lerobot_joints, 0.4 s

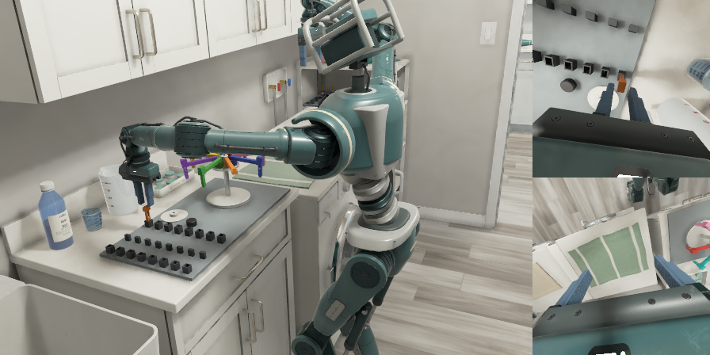R joints 164 53 -126 91 -49 116 -146, 346 -331 419, 0 0 -100, 0 100 0, 110. L joints 106 45 -116 67 107 -80 -67, 564 361 98, 0 -1 -100, 100 9 0, 26. Torso joints 420. Base. Camera -471 1254 680, 51 -77 -37, -85 -53 -6
{"right_j1.pos": 163.7, "right_j2.pos": 52.7, "right_j3.pos": -126.5, "right_j4.pos": 91.1, "right_j5.pos": -49.0, "right_j6.pos": 115.8, "right_j7.pos": -146.0, "right_grip.pos": 100, "left_j1.pos": 105.6, "left_j2.pos": 45.0, "left_j3.pos": -116.4, "left_j4.pos": 66.8, "left_j5.pos": 106.6, "left_j6.pos": -80.5, "left_j7.pos": -67.0, "left_grip.pos": 23, "t1.pos": 420.2, "forward.pos": 0.0, "left.pos": 0.0, "turn_left.pos": 0.0}

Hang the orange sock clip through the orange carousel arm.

{"right_j1.pos": 163.7, "right_j2.pos": 52.8, "right_j3.pos": -126.5, "right_j4.pos": 91.3, "right_j5.pos": -49.1, "right_j6.pos": 115.7, "right_j7.pos": -146.0, "right_grip.pos": 100, "left_j1.pos": 104.6, "left_j2.pos": 44.7, "left_j3.pos": -117.9, "left_j4.pos": 66.9, "left_j5.pos": 107.1, "left_j6.pos": -78.1, "left_j7.pos": -67.1, "left_grip.pos": 2, "t1.pos": 421.0, "forward.pos": -0.1, "left.pos": 0.1, "turn_left.pos": 0.0}
